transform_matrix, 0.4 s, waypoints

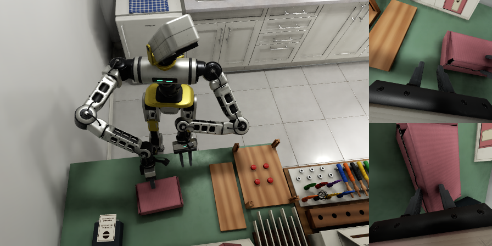R 517 -50 94, 46 11 -88, 86 20 48, 38. L 425 114 127, 66 14 -74, 21 -98 0, 30. Base. Camera 833 101 1266, -49 0 -87, -3 100 1
right matrix: -0.229 0.856 0.464 0.517 0.973 0.203 0.105 -0.050 -0.004 0.476 -0.879 0.094; gripper: 0.038
left matrix: 0.726 0.209 0.655 0.425 0.156 -0.978 0.139 0.114 0.670 0.001 -0.743 0.127; gripper: 0.030
base: 0.000 0.000 0.000

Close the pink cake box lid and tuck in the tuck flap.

right matrix: -0.229 0.940 0.254 0.518 0.973 0.222 0.058 -0.051 -0.002 0.261 -0.965 0.089; gripper: 0.041
left matrix: 0.727 0.209 0.655 0.425 0.155 -0.978 0.140 0.114 0.669 0.000 -0.743 0.126
